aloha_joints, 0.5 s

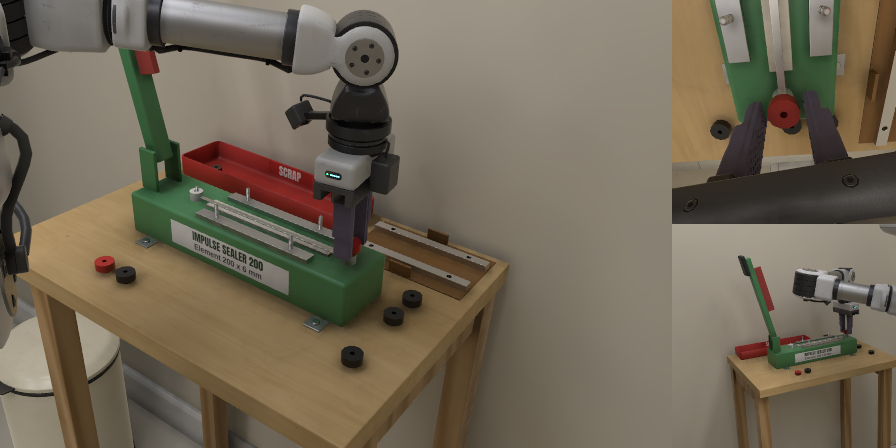R joints -48 101 92 113 81 84 -154, 688 -73 91, 0 0 -100, 100 -1 0, 31. Torso joints 599. Base. Camera 76 -327 487, 79 36 -49, 43 -90 5
[-0.831, 1.759, 1.602, 1.976, 1.408, 1.468, -2.691, 0.28, 0.599, 0.000, 0.000, 0.000]

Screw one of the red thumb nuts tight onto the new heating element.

[-0.831, 1.756, 1.600, 1.976, 1.410, 1.471, -2.633, 0.00, 0.599, 0.000, 0.000, 0.000]
